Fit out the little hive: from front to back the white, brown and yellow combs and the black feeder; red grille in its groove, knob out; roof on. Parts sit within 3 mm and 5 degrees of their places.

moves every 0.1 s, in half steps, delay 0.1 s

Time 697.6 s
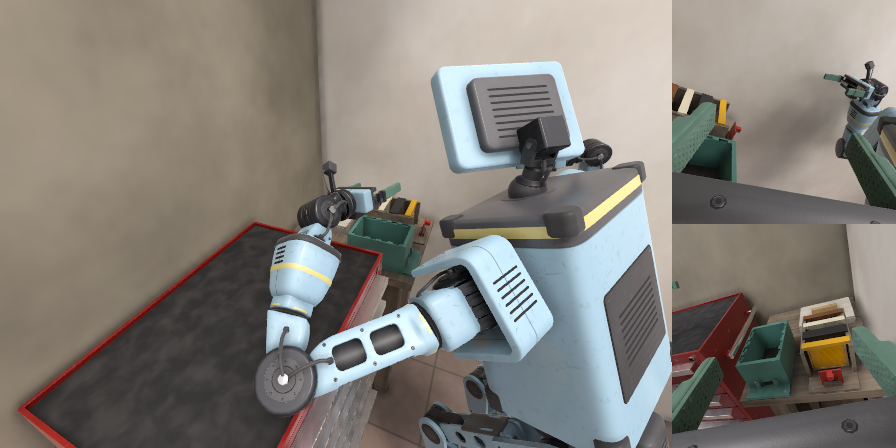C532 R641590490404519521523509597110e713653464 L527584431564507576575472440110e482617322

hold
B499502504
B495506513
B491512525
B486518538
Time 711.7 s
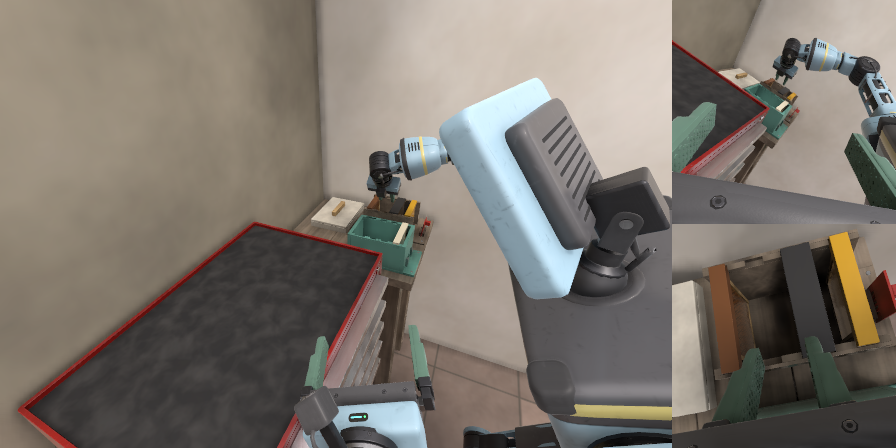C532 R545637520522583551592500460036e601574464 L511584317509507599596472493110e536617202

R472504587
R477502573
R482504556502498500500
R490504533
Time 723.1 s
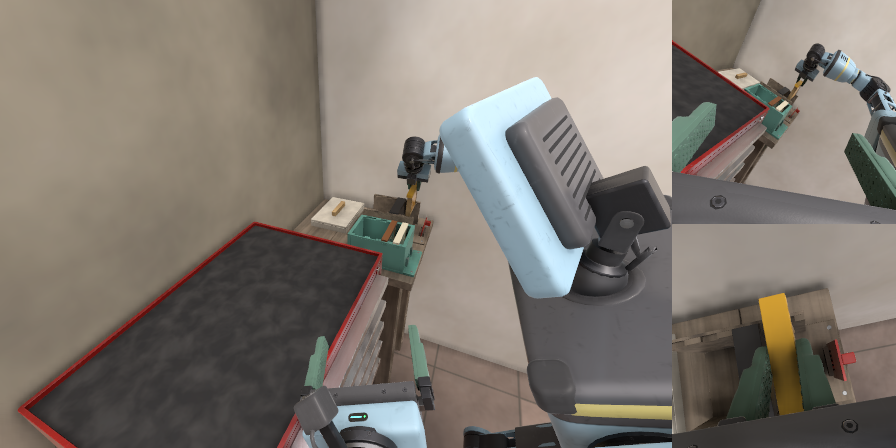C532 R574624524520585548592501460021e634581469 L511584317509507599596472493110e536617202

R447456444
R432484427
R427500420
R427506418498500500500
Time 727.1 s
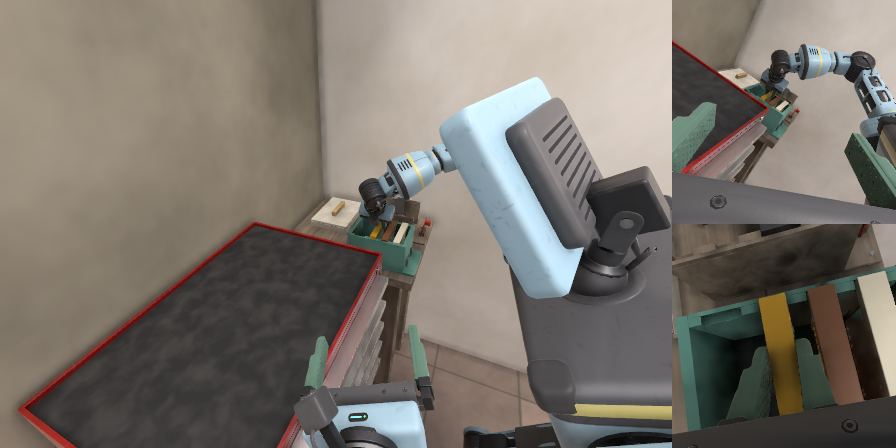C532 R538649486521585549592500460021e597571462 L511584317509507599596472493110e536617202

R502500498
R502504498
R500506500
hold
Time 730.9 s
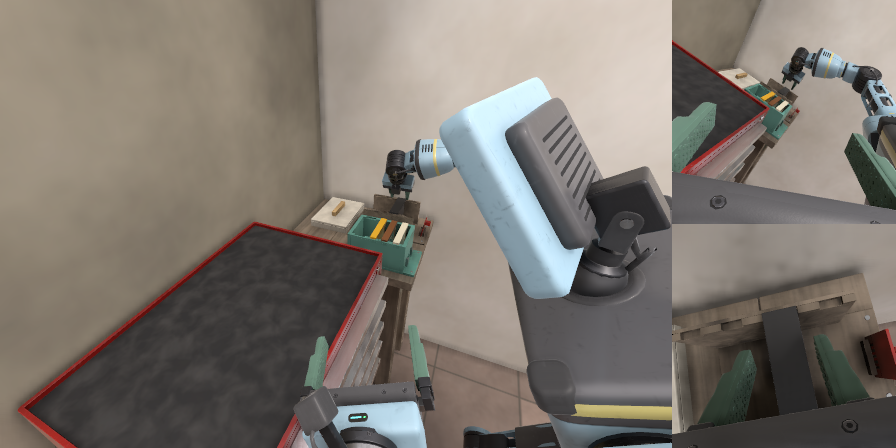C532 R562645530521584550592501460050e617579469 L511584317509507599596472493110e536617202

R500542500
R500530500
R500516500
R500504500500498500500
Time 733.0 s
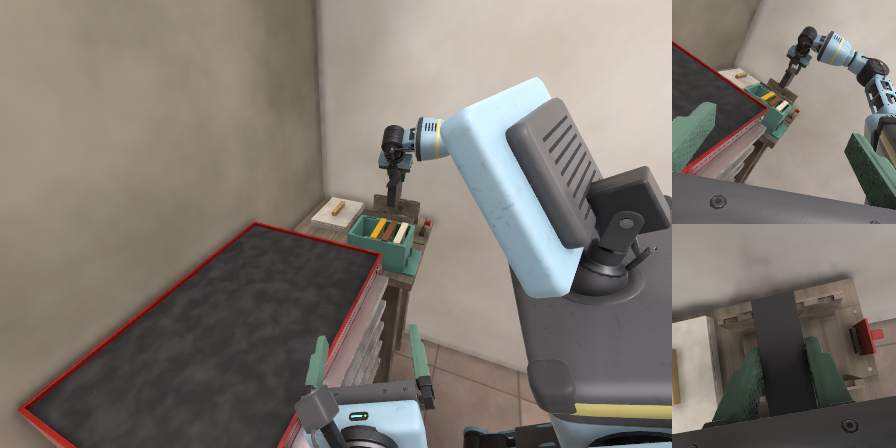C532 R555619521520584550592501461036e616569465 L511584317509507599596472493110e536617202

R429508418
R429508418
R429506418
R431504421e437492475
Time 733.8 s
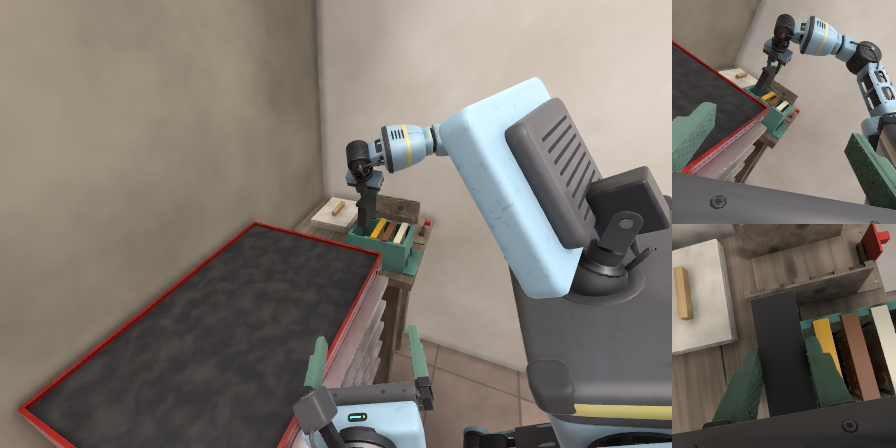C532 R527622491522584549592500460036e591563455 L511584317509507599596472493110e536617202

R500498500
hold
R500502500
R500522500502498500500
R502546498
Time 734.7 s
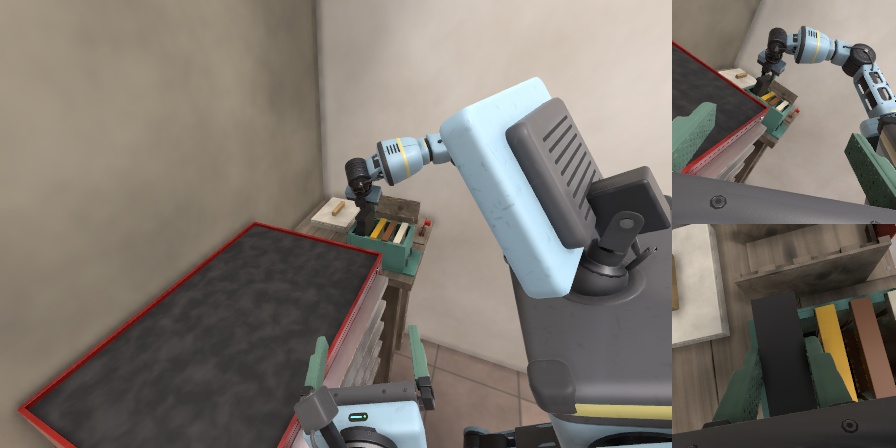C532 R527639491521584550592500461036e588569457 L511584317509507599596472493110e536617202

R500540498
R500526498
hold
hold
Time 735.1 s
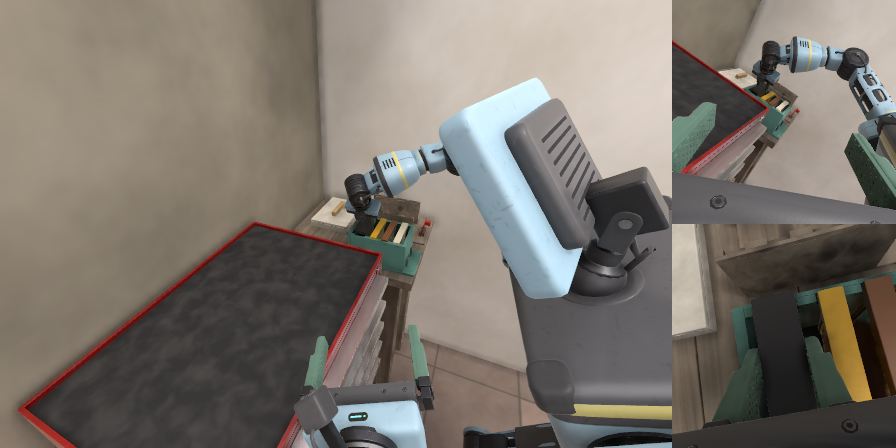C532 R527648491521584550592500461036e587572458 L511584317509507599596472493110e536617202

hold
hold
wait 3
R500500498
R500504498
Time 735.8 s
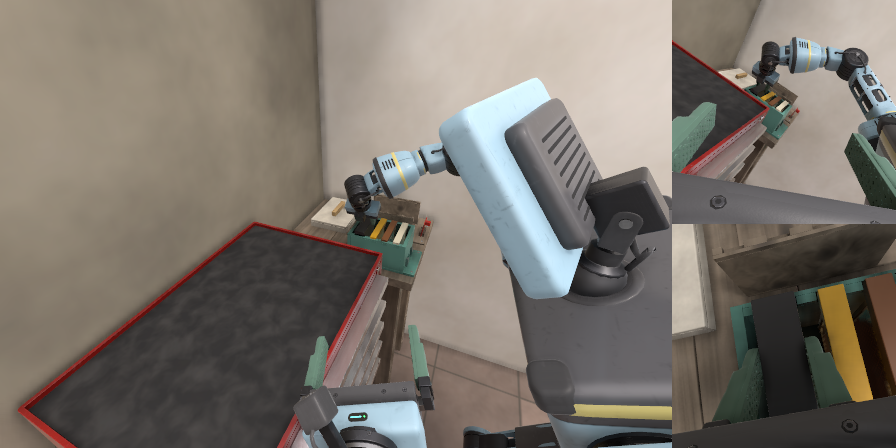C532 R527648491521584550592500461036e587572458 L511584317509507599596472493110e536617202

R500506500
R500506500
R500504500
R500502502
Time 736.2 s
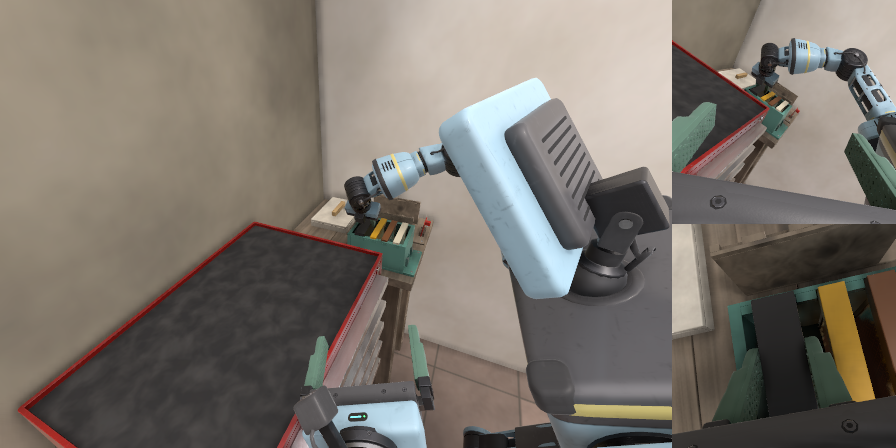C532 R527649491521584550592500461036e587573458 L511584317509507599596472493110e536617202

R500500500
R502502498498500502500
R502502498
R500504498500500500500
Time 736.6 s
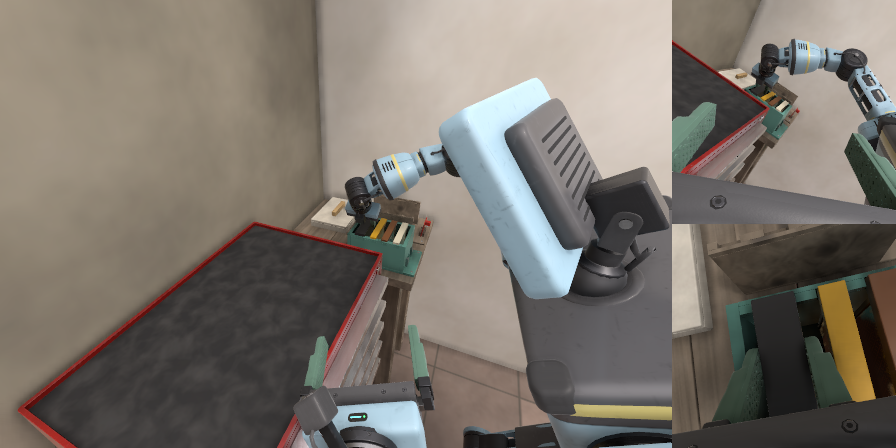C532 R528650491521585549592501461036e587573458 L511584317509507599596472493110e536617202

hold
hold
hold
R500500500500500500510
R500496498500500500504
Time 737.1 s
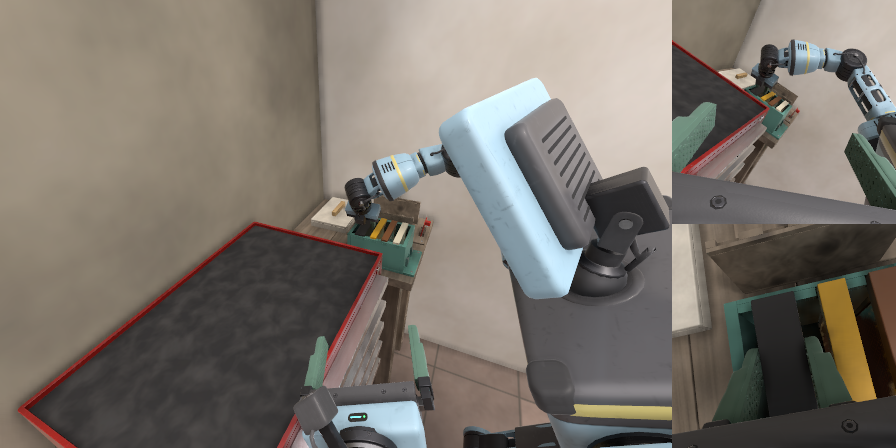C532 R528650491521584550592500461036e587573458 L511584317509507599596472493110e536617202

R500480498
R500462500500496502500
R502454502500486500500
R507452505502476500500
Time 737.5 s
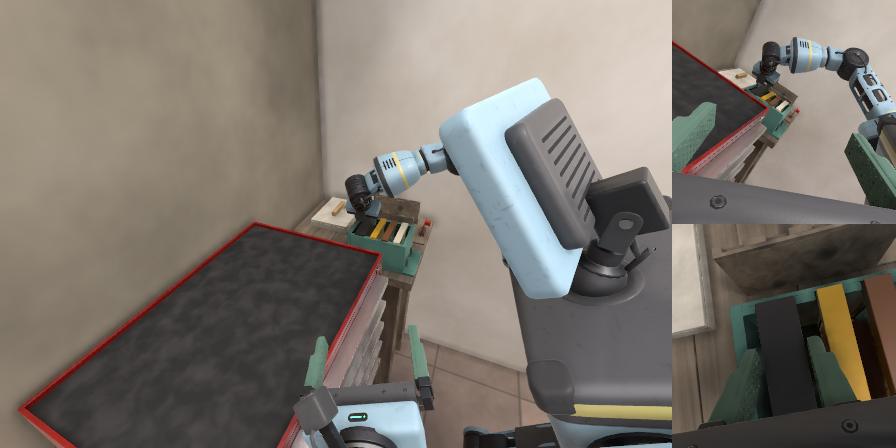C532 R528645490519584550593501463040e590570458 L511584317509507599596472493110e536617202

R521460510502470500500
R536472517502466500500
R549488521502464500500e593512535
R559500523502464500516e605526537
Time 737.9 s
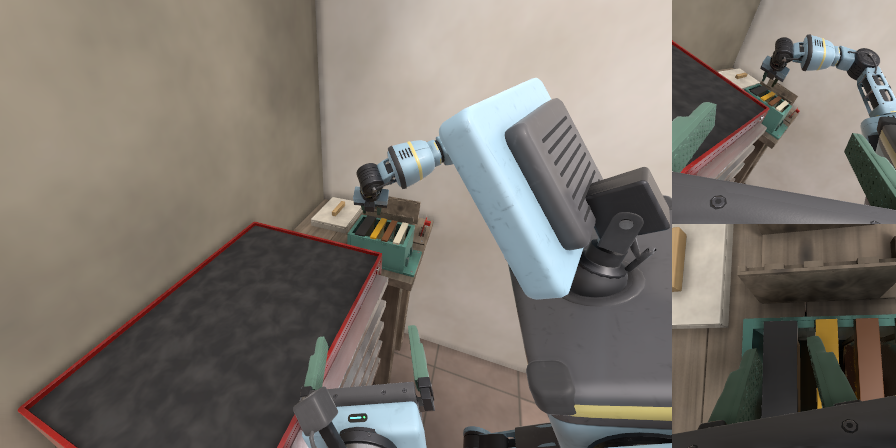C532 R532637492508584554598502483040e601567461 L511584317509507599596472493110e536617202

R563506523502466500500
R563506523502466500500
R561506521502468500500
R557506520502470500500
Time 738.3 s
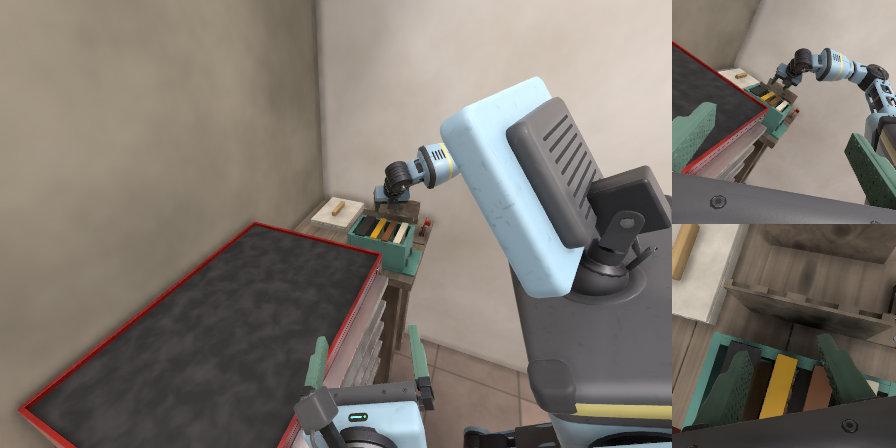C532 R545638497492583556599502510056e625576468 L511584317509507599596472493110e536617202

R548508517502472500500
R541508511502474500500e562666497
R539506511502476500500e542650483
R550506517502476498500e542620471
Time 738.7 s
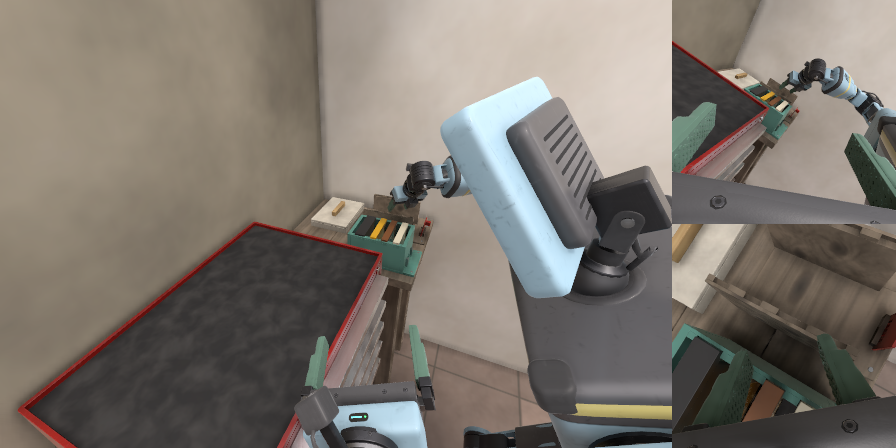C532 R557639501477581553594503534056e646613468 L511584317509507599596472493110e536617202

R557506520502470498500e545604461
R565508522502466500500e547594453
R565506522502466500500
R566506520502466500500
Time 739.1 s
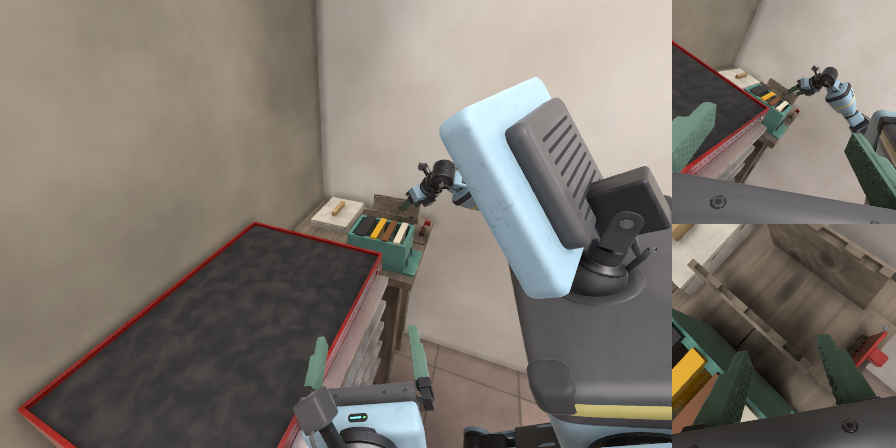C532 R568640505467581549585503553056e653630461 L511584317509507599596472493110e536617202

R566506520504464501500
R564506519504464501500
R558510518502464500500
R544526516502464500500
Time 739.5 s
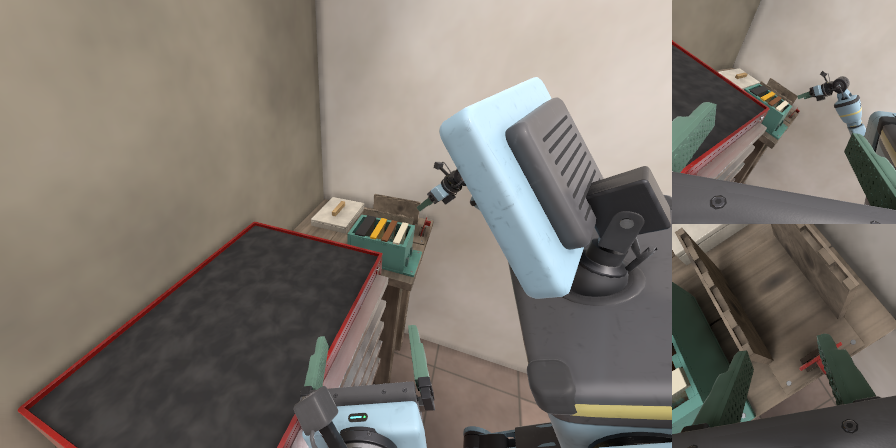C532 R585641509453579539566502576056e662642450 L511584317509507599596472493110e536617202

R528548513502466500500
R511556508502470500500
R497552504502478500500
R494536501502486500500
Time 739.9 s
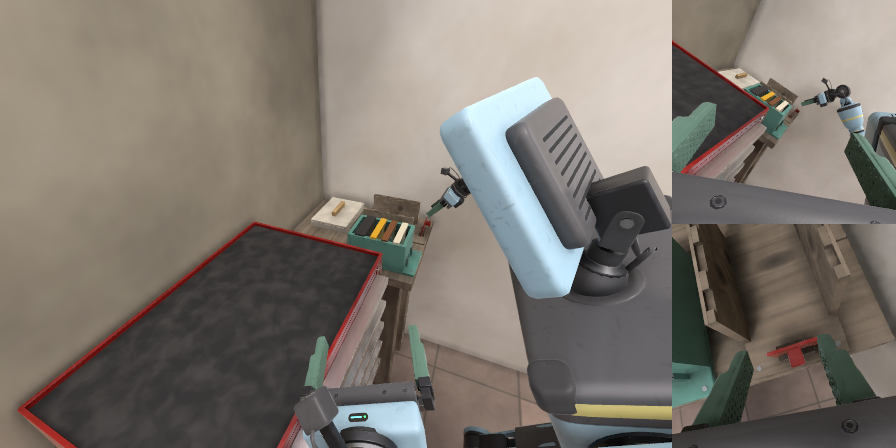C532 R590651512444578527545501589056e664646446 L511584317509507599596472493110e536617202

R496516499
hold
hold
R500502500500500500478
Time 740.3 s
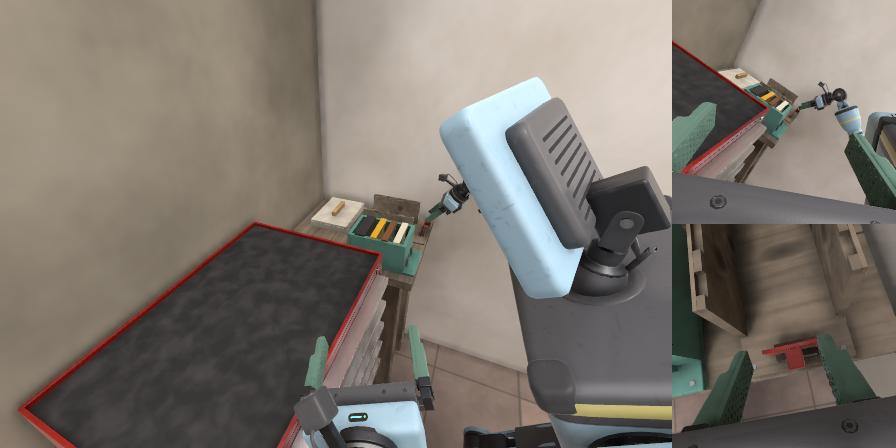C532 R589654512443578525542501591056e665647445 L511584317509507599596472493110e536617202

R501516504502500502500
R505530507503498505500
R505538505501498506500
R503538505501498504500
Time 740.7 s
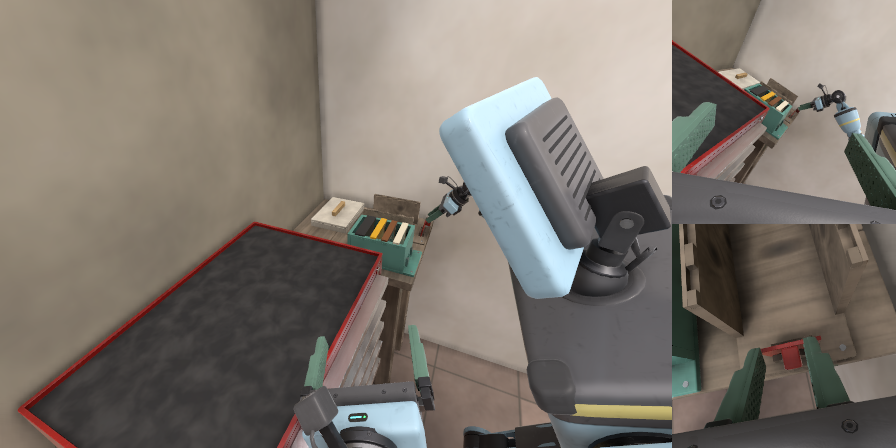C532 R590659513441576526541500591034e665650443 L511584317509507599596472493110e536617202

R502534502
R500526500
R500514500
hold
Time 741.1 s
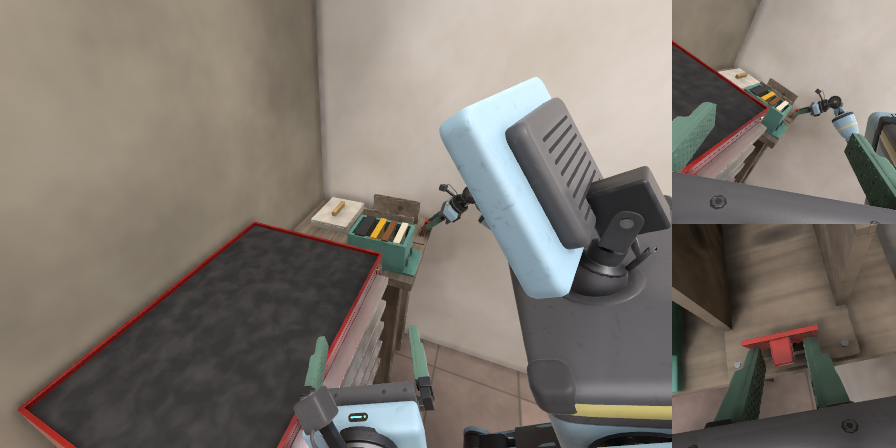C532 R590665513440576526540501592034e665652441 L511584317509507599596472493110e536617202

R500500500
R500500500500500500466
hold
hold
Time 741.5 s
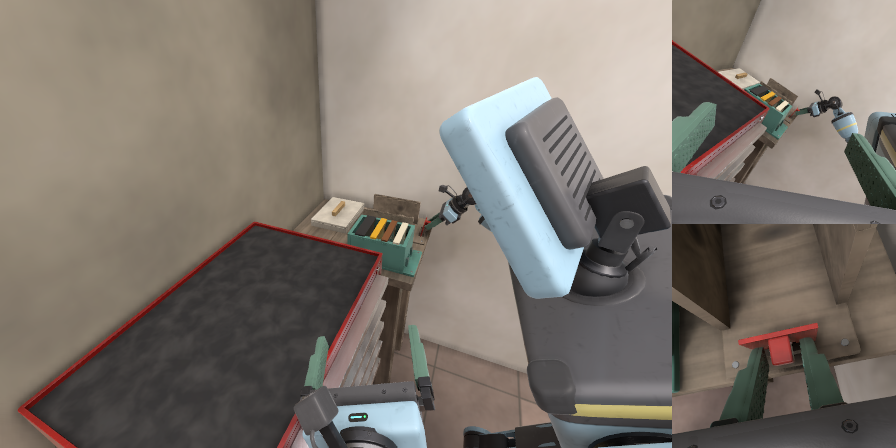C532 R590666513440576526540500592016e665652441 L511584317509507599596472493110e536617202

hold
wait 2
R502482498
R503460496
R504442491
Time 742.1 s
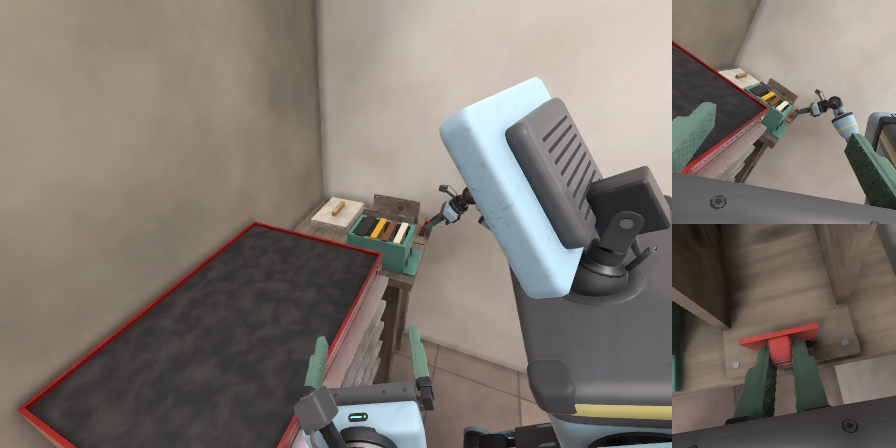C532 R590663513440576526540500592015e665650442 L511584317509507599596472493110e536617202

R500436478e498488512
R483454448498500500500
R467480421498500498500
R461498410497498495500
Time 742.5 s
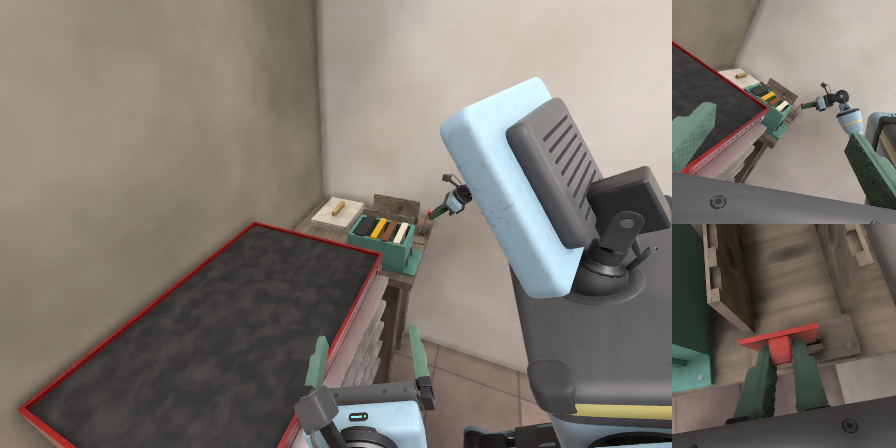C532 R588652505440576526541501591015e666650441 L511584317509507599596472493110e536617202

R460502407497498495500
R460502406
R460502407496500497500
R461502410497500495500
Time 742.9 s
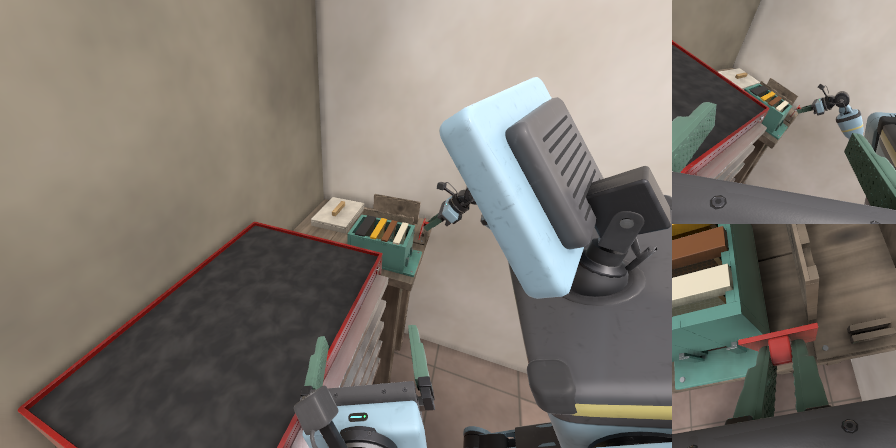C532 R579652484443578525540501592015e667651439 L511584317509507599596472493110e536617202

R461502414497498495500
R464504439
R470506464
R482506485
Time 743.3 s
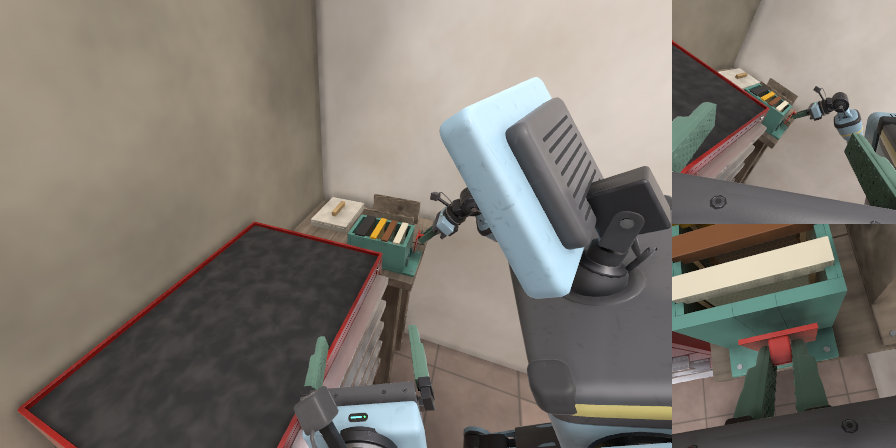C532 R571653468445580523540501592015e664651442 L511584317509507599596472493110e536617202

R494502497500500500500
hold
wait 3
R500502500
hold
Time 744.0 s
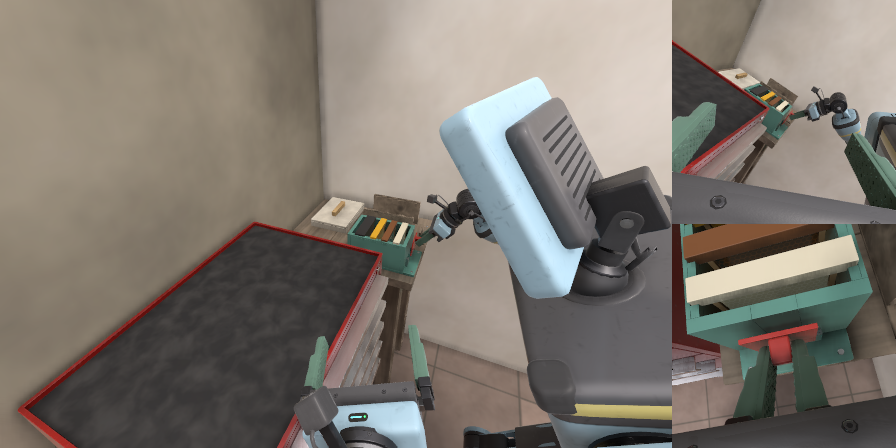C532 R569654467445580523540501592015e664650443 L511584317509507599596472493110e536617202

hold
hold
R493502505502500500500
R488504508504500503500
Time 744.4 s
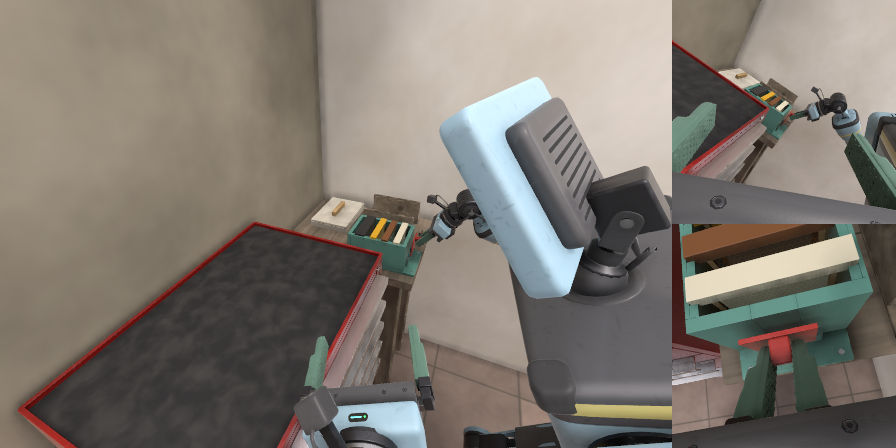C532 R568654468444580523540501592015e664650443 L511584317509507599596472493110e536617202

R489506506
R491506505
R496508501
R498510500
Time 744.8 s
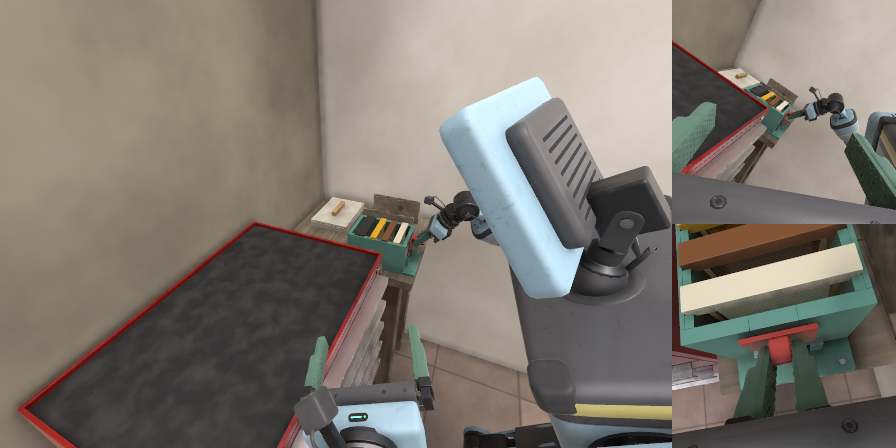C532 R567655469444579524540500592015e663651443 L511584317509507599596472493110e536617202

R498508500
R498504500
R500504500
R502504502
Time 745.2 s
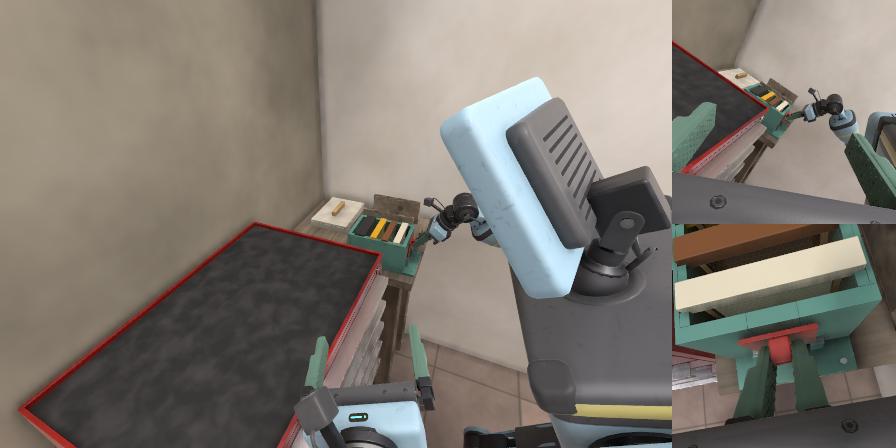C532 R567657469444579524540500592015e663651442 L511584317509507599596472493110e536617202

R502506502
R500506500
hold
R500502498
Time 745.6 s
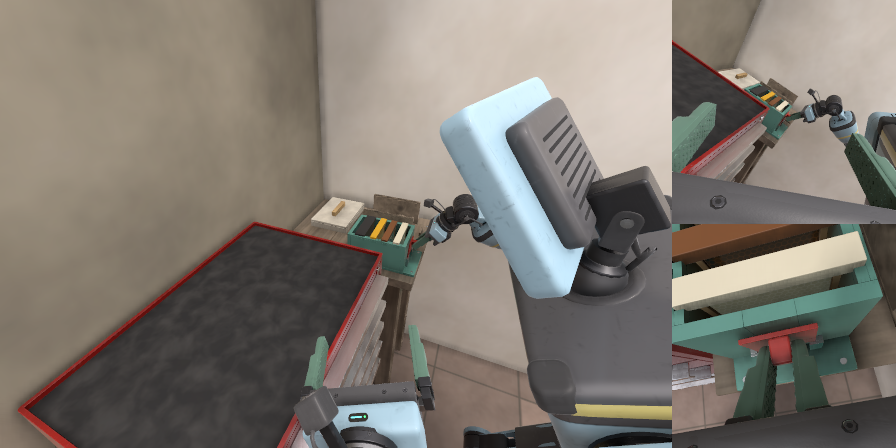C532 R567658469444579524540500592015e664652442 L511584317509507599596472493110e536617202

hold
hold
R500518500499502496500
R498534502497502493500
R500534502497500493500
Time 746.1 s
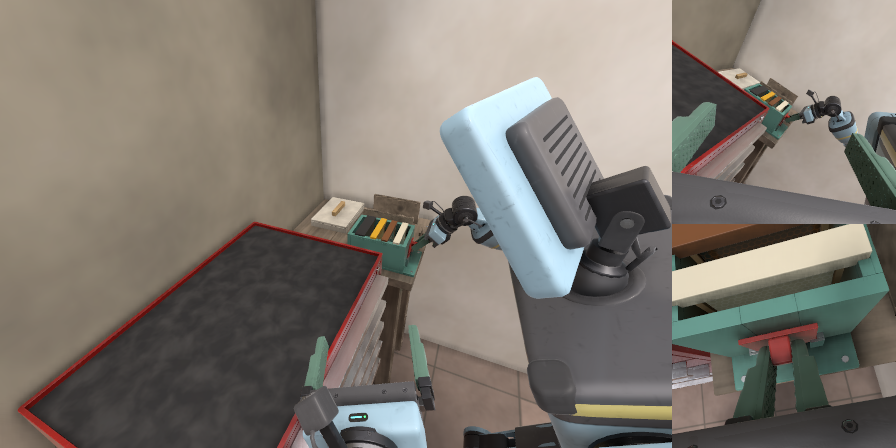C532 R567661469445580524540500591015e664652441 L511584317509507599596472493110e536617202

R500524500499500496500
R500512500
R500504500
hold
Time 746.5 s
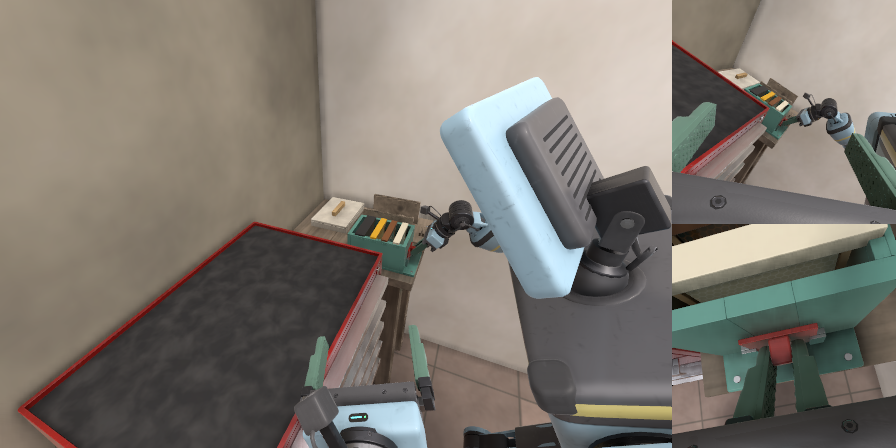C532 R567664469447581524541500591015e664652441 L511584317509507599596472493110e536617202

hold
R500502500498500498510
R502498500498500498508
R506482499500500500500
R510462500
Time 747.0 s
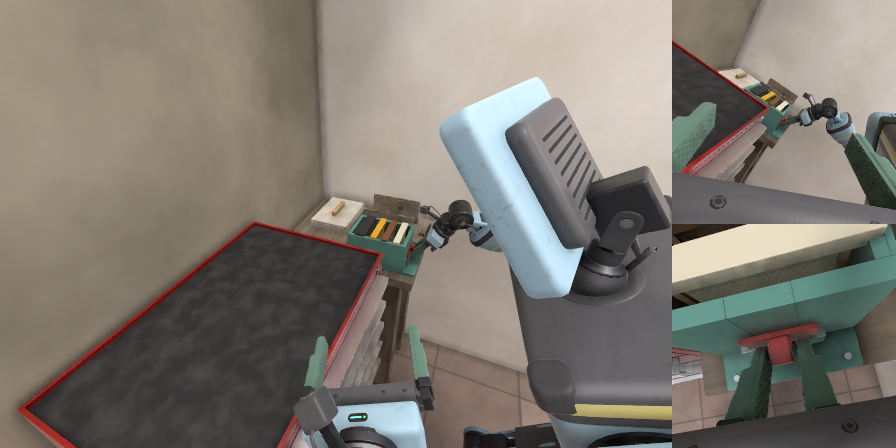C532 R567663469447582523541500591023e664652441 L511584317509507599596472493110e536617202

R516444515
R520430536
R522426549
R521428551500500500527
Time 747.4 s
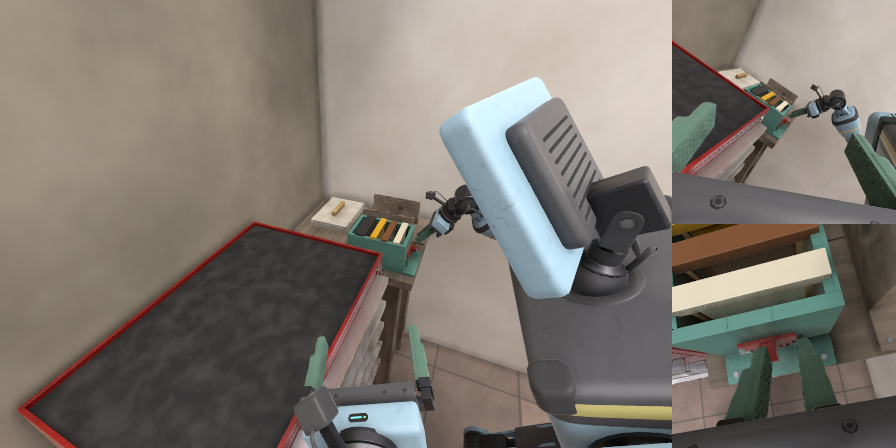C532 R571649475447582523541500591023e663647447 L511584317509507599596472493110e536617202

R515442541
R511458530
R505480515500500500500
hold
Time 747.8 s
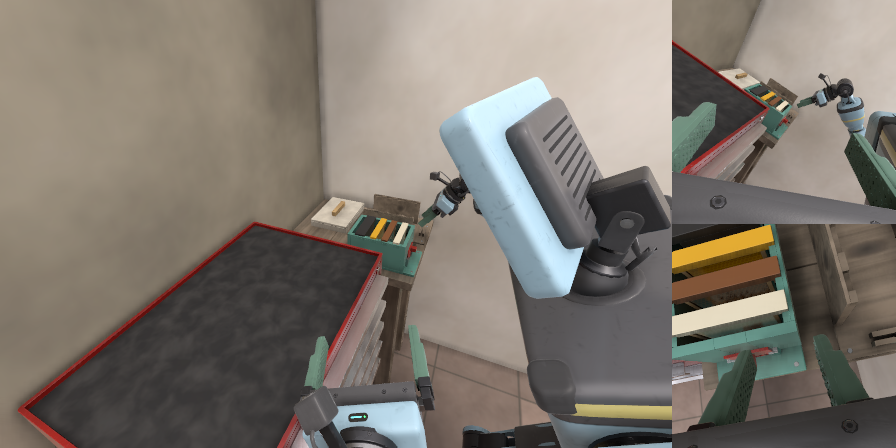C532 R574639482447582523540500592050e661642451 L511584317509507599596472493110e536617202

R500500500
hold
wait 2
B504499501
B514496503
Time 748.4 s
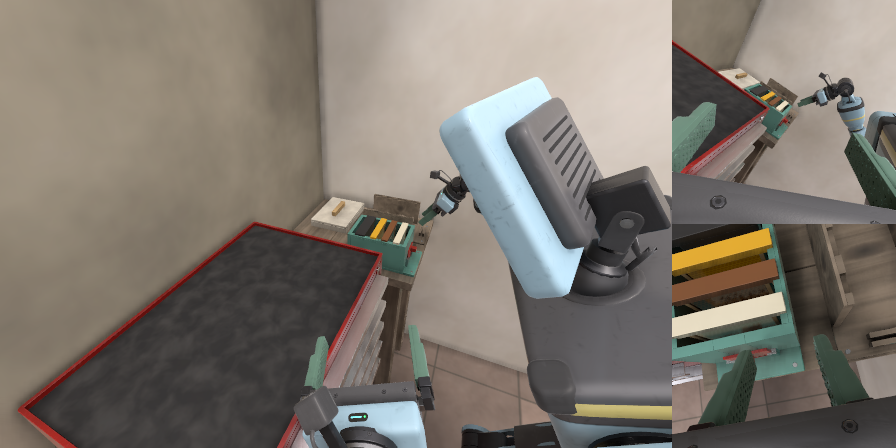C532 R574639482447582523540500592050e660642451 L511584317509507599596472493110e536617202

R498502502 B528493506
B541491508
B551489511
B555488512
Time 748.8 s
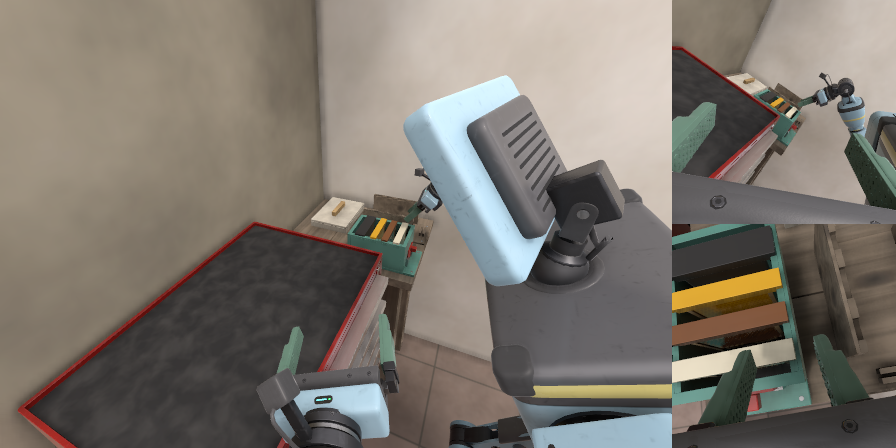C532 R556639490446582522538500592050e643643461 L496584323507507600596472496110e524617209

B555488512
B550489510
B540491508
B528494506
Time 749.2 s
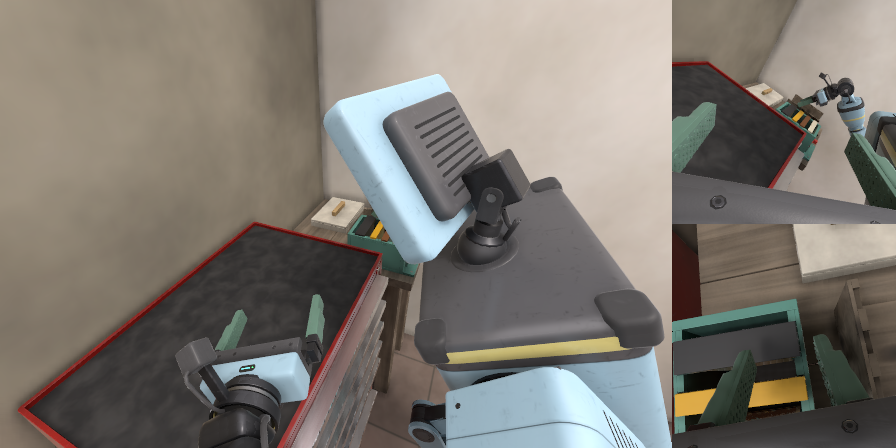C532 R530640499446582520535500594050e619642473 L476584331504508600596471499110e508617218

B513497503
hold
hold
hold
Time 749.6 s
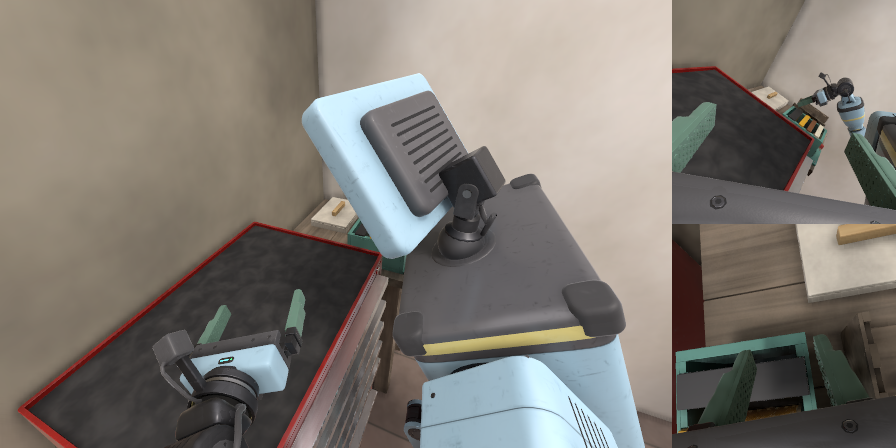C532 R527639500446582520535500594050e615642475 L474584332503507600596472499110e506617219

hold
hold
hold
hold
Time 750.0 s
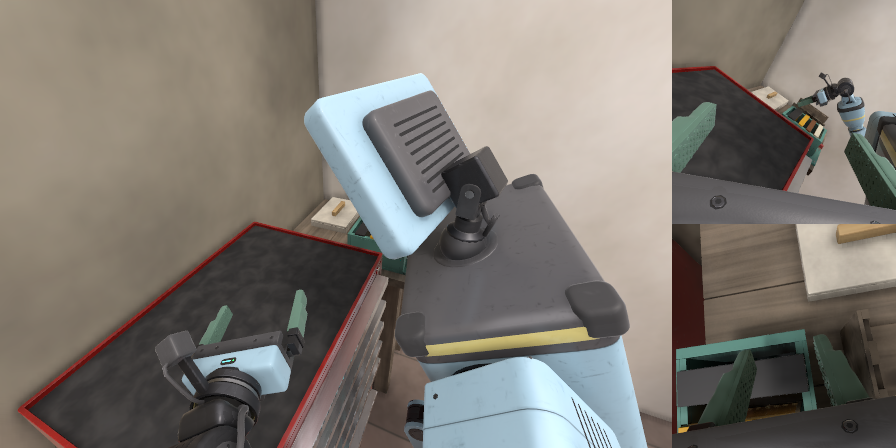C532 R527639500446582520535500594050e615643475 L474584332503507600596472499110e506617219

R494500511500508500500
R488500524500518500500
R482500535500526500500
R478500545500532500500
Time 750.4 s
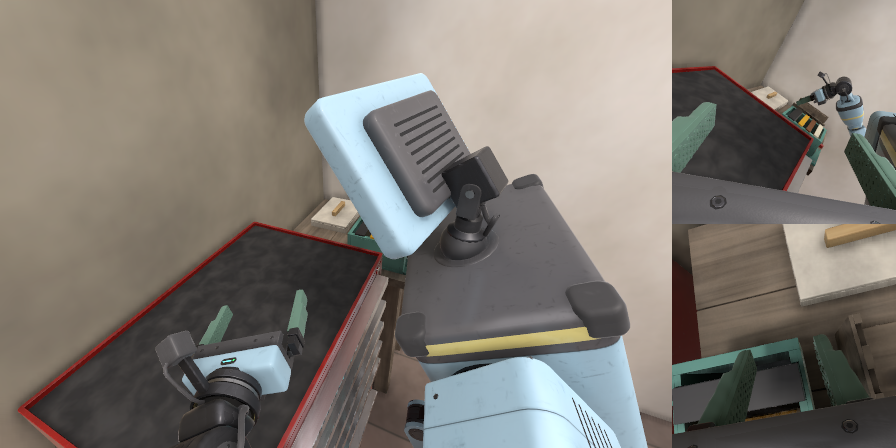C532 R524639505449582526546500589050e614640477 L474584332503507600596472499110e506617219

R475500548500534500500
R475500548500536500500
R477500547500536500500
R477502547500536500500
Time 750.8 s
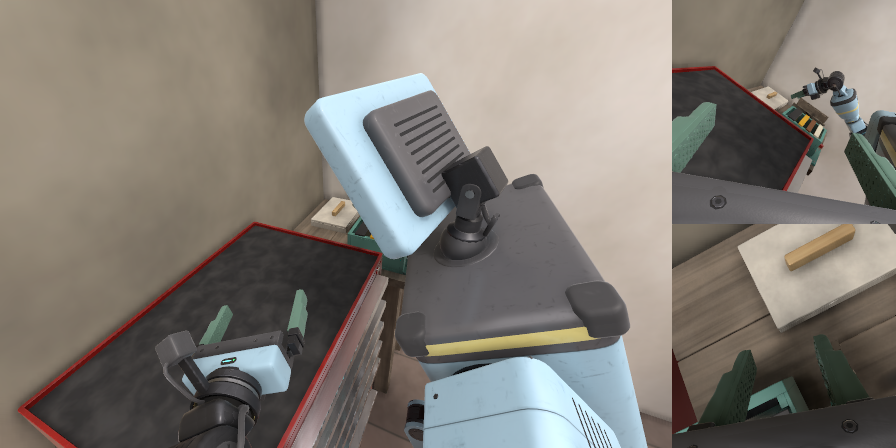C532 R519640516457582538568501574050e609633483 L474584332503507600596472499110e506617219

R475500546500536500500
R475500546500536498500
R477500547502536498500
R477500547502534500500
